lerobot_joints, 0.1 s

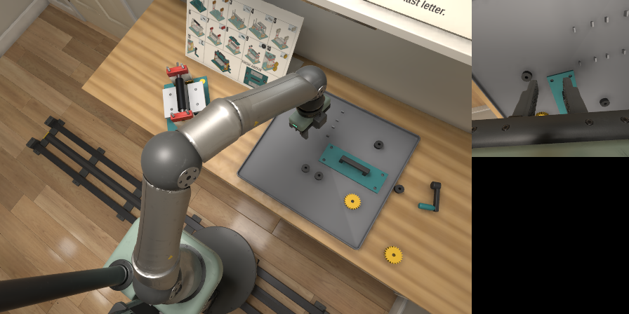R joints -5 35 -20 87 3 60 -91, 597 -117 141, -3 -14 -99, 98 -21 0, 35. Torso joints 468. Base. Camera 267 -207 958, 17 27 -95, 54 -83 -14
{"j1.pos": -5.1, "j2.pos": 35.0, "j3.pos": -20.0, "j4.pos": 87.1, "j5.pos": 3.3, "j6.pos": 59.9, "j7.pos": -90.9, "grip.pos": 32, "t1.pos": 468.1, "forward.pos": 0.0, "left.pos": 0.0, "turn_left.pos": 0.0}

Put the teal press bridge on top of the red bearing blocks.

{"j1.pos": 0.9, "j2.pos": 37.3, "j3.pos": -19.5, "j4.pos": 85.1, "j5.pos": 2.5, "j6.pos": 57.9, "j7.pos": -99.4, "grip.pos": 32, "t1.pos": 468.8, "forward.pos": 0.0, "left.pos": 0.1, "turn_left.pos": 0.0}
